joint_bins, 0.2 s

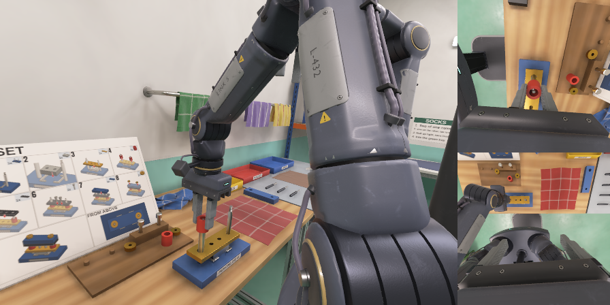R joints -26 1 20 79 -16 114 41, 283 -126 485, 0 0 -100, 0 -100 0, 110. L joints -59 41 -38 109 8 47 106, 388 29 133, 0 0 -100, 100 -9 0, 28. Torso joints 513. Base. Camera 87 443 406, 50 -84 -20, -84 -53 9

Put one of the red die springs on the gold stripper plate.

128 128 128 128 128 128 128 255 129 130 129 129 129 125 127 3 128 128 128 128
